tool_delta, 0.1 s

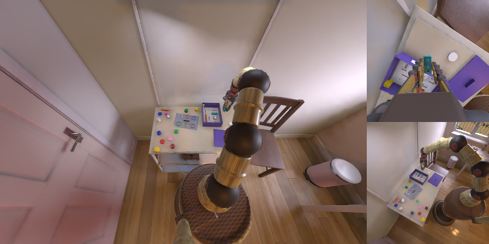R 382 828 711, 0 100 0, 54 0 -84, 22. Base. Camera 951, 0 83 56, 100 0 0

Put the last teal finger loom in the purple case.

R487460494500499526496 B500500500
